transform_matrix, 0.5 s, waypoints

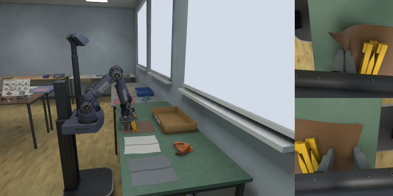R 378 -126 13, 0 0 -100, -100 -1 0, 42. L 386 17 33, -9 0 -100, 100 2 -9, 2. Base. Camera 312 -1622 688, 17 95 -25, 99 -17 0
right matrix: 0.012 -1.000 0.003 0.378 -1.000 -0.012 0.002 -0.126 -0.002 -0.003 -1.000 0.013; gripper: 0.042
left matrix: -0.015 0.996 -0.089 0.386 1.000 0.015 0.001 0.017 0.002 -0.089 -0.996 0.033; gripper: 0.002
base: 0.000 0.000 0.000

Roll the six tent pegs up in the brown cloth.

right matrix: 0.004 -1.000 0.002 0.378 -1.000 -0.004 0.002 -0.126 -0.002 -0.002 -1.000 0.012; gripper: 0.037
left matrix: -0.015 0.996 -0.089 0.386 1.000 0.016 0.001 0.017 0.003 -0.089 -0.996 0.033; gripper: 0.006
